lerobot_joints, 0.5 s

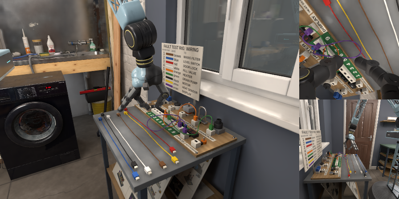R joints -14 46 -34 120 -102 -35 -50, 655 -97 160, 20 14 -97, -84 53 -10, 20, tips 0 -23 176, 30 124 157, 0 20 178, -30 123 158. Torso joints 649. Base. Camera 354 -707 447, 40 84 -36, 90 -44 -2
{"j1.pos": -14.3, "j2.pos": 45.9, "j3.pos": -34.5, "j4.pos": 119.6, "j5.pos": -101.9, "j6.pos": -34.5, "j7.pos": -49.8, "grip.pos": 13, "thumb_x.pos": 0.0, "thumb_y.pos": -23.1, "thumb_z.pos": 175.6, "index_x.pos": 30.3, "index_y.pos": 124.2, "index_z.pos": 157.5, "middle_x.pos": 0.0, "middle_y.pos": 20.3, "middle_z.pos": 178.2, "ring_x.pos": -30.3, "ring_y.pos": 123.4, "ring_z.pos": 158.2, "t1.pos": 649.0, "forward.pos": 0.0, "left.pos": 0.0, "turn_left.pos": 0.0}

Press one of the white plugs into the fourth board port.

{"j1.pos": -25.8, "j2.pos": 46.3, "j3.pos": -33.7, "j4.pos": 122.2, "j5.pos": -110.2, "j6.pos": -30.0, "j7.pos": -50.0, "grip.pos": 13, "thumb_x.pos": 0.0, "thumb_y.pos": -22.6, "thumb_z.pos": 175.2, "index_x.pos": 30.3, "index_y.pos": 125.6, "index_z.pos": 156.9, "middle_x.pos": 0.0, "middle_y.pos": 20.7, "middle_z.pos": 178.3, "ring_x.pos": -30.3, "ring_y.pos": 125.1, "ring_z.pos": 156.6, "t1.pos": 648.9, "forward.pos": 0.0, "left.pos": 0.0, "turn_left.pos": 0.0}
